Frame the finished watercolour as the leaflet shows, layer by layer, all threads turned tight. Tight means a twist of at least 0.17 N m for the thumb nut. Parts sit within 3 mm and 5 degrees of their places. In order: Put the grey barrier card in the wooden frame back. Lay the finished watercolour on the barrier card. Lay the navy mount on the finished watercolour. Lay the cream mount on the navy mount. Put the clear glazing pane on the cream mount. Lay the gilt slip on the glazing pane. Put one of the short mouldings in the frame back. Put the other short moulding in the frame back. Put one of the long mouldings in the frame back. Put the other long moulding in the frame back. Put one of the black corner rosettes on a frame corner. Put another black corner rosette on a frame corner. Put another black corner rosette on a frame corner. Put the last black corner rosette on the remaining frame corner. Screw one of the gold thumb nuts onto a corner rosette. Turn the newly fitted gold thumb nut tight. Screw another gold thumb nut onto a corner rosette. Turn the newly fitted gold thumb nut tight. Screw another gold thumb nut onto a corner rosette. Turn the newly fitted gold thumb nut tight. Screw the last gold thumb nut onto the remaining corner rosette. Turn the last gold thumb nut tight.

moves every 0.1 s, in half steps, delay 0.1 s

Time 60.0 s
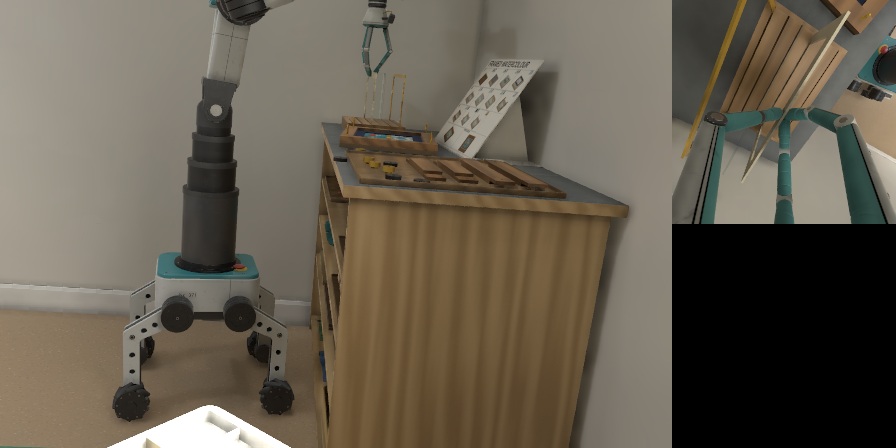C514 R532510811500600500400500496001t500492699i504504699m495504699e523433721

R497476500e494488500
R497464503e491484503
R499454501e489478502
R497448500
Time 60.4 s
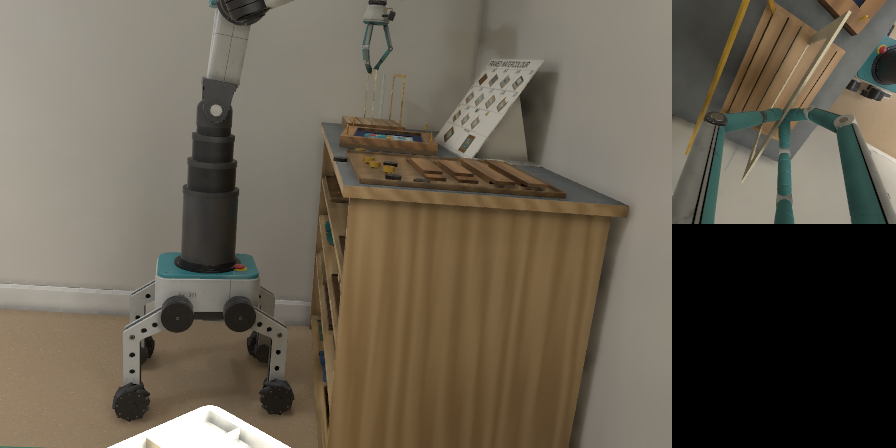C514 R532507810500600500400500496000t500493699i504503699m495504699e522431721

R497452497
R497462494
R499476484
R500486470i486488492m514489493
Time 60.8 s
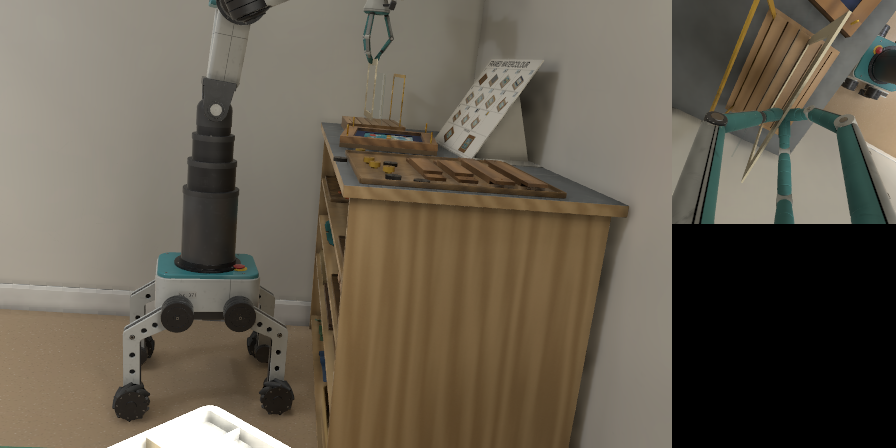C514 R532499810500600500400500495000t500493699i504503699m495504699e521427721

R501492445499500501500
R502494414
R504496387
R505498370
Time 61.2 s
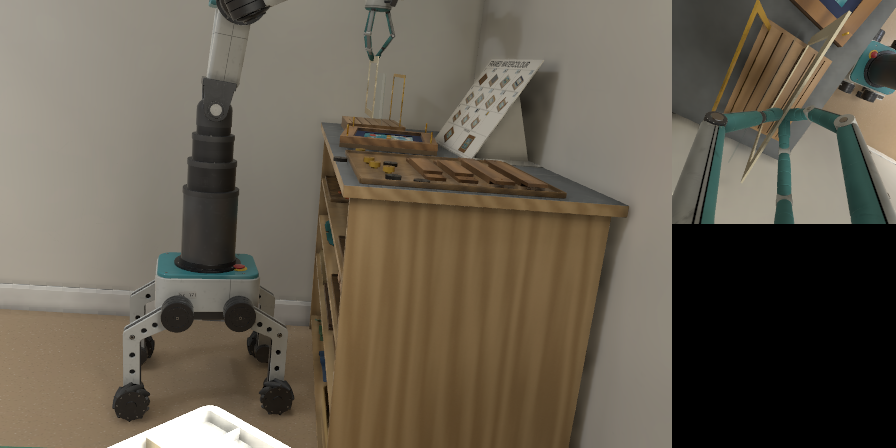C514 R533498802500600500400500496000t500493699i504503699m495503699e523425713

R503498366
R502498367
R503498369i487487492m513489493
R503498371
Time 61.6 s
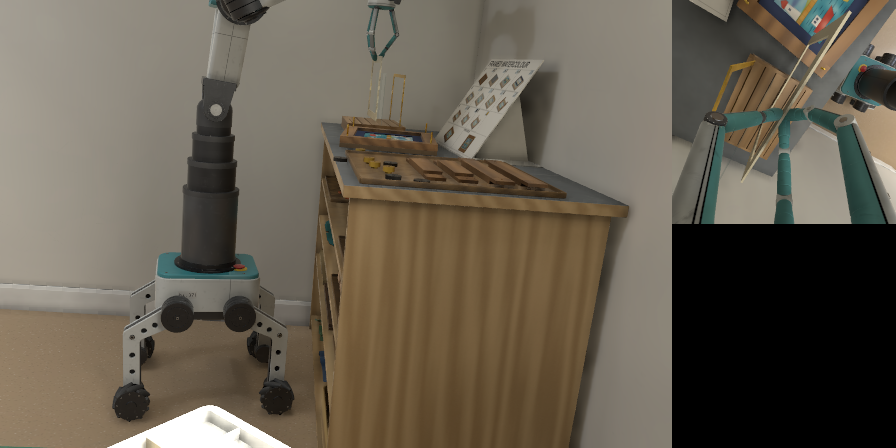C514 R534498780500600501400500496000t500493699i504503699m495503699e526423690

R502498370499498501500e492506374
R502500370499496501500e485508372
R498504371499492501500
R493508372497486500500
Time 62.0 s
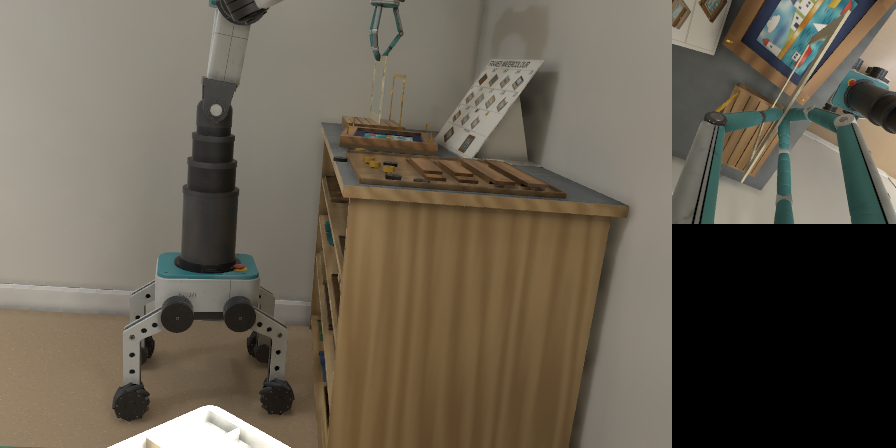C514 R534498758500600501400500495000t500492699i504503699m495503698e525424668

R490514381497480500500
R490514395497478500500
R489514412499478501500
R490512430499482501500
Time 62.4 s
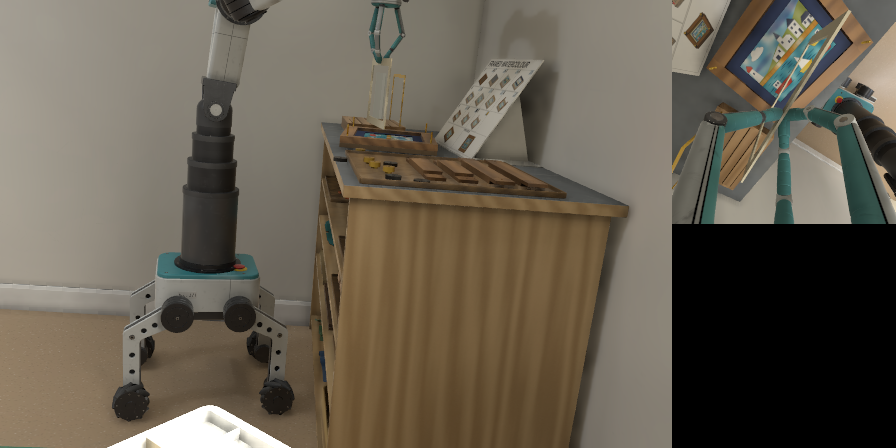C514 R534500737500600500401500485000t500492699i504503699m495503698e521428649

R491510449500486500500
R493506466499490499500i488487493m512489494
R494502481
R496498493497496500500
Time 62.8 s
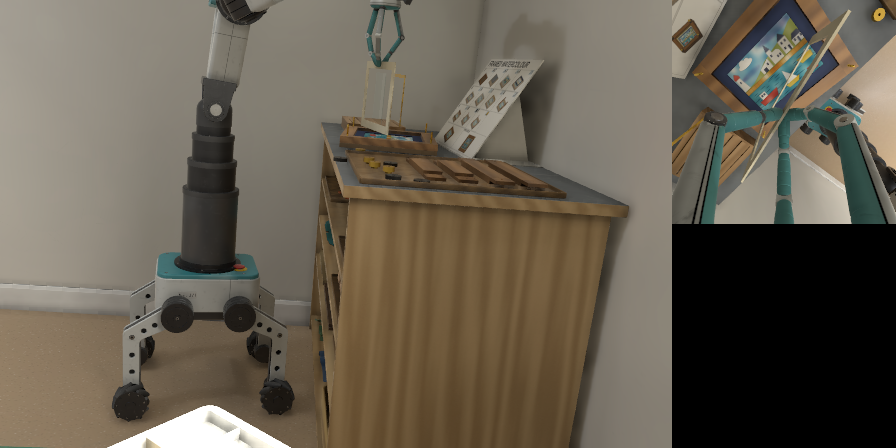C514 R532502726500600501403500476000t500492699i504503699m495503698e518432639

hold
hold
hold
hold
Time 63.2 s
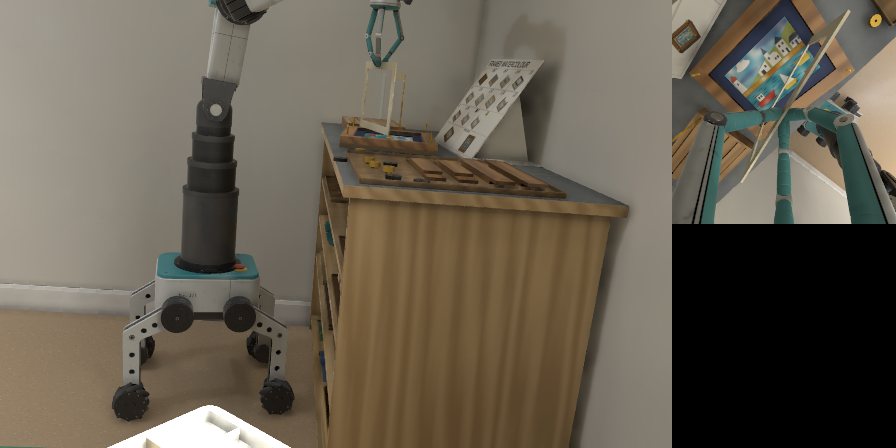C514 R532502725500600500403500474000t500492699i504503699m495503698e517432638

hold
R497498503
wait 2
R497506503e497502494
R498512504503502500500e497506491
R497516503i488486493m511489495
R497512503503504500500
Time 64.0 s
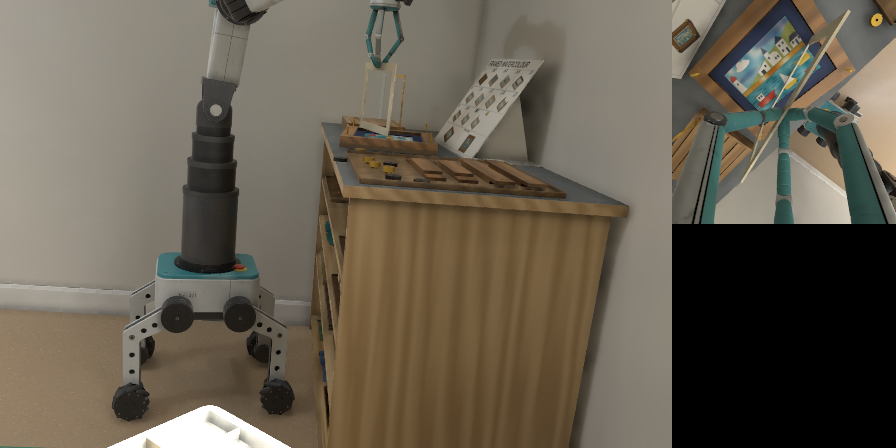C514 R532503725500600500403500474000t500492699i504503699m495503698e517432638

R493508501501504499500
R489504502500508500500
R479502503500516500500
R466500504500526500500
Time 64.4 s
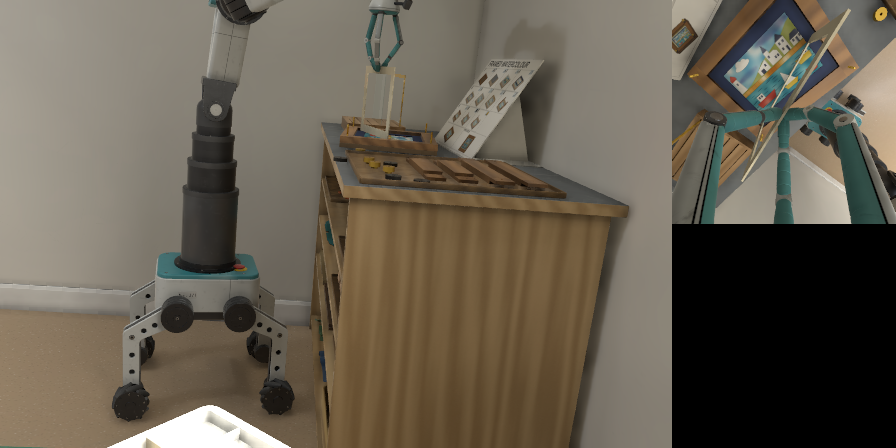C514 R532505725500600501403500477000t500492699i504502699m495502699e517433637

R453500505500536500500
R447498505500540500500
R450498505500538500500
R459498506500532500500
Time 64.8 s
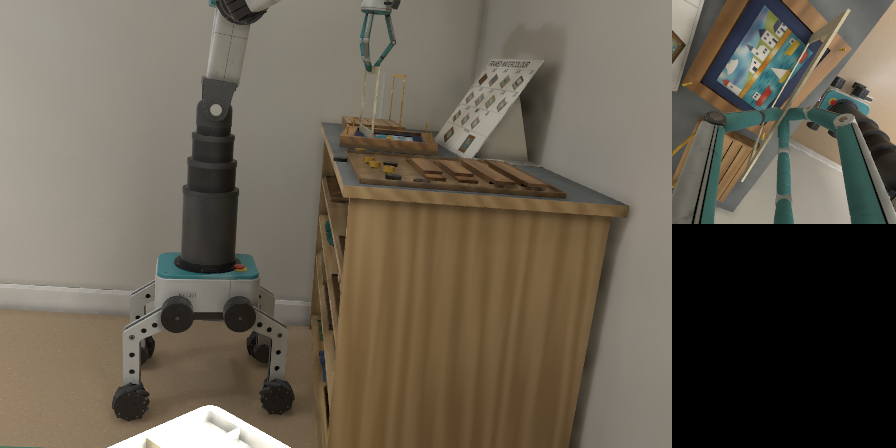C514 R525506726500600501400500495000t500492699i504502699m495502699e517431637

R473498506499520501500
R484498504
R494500503i489486493m510489494
hold
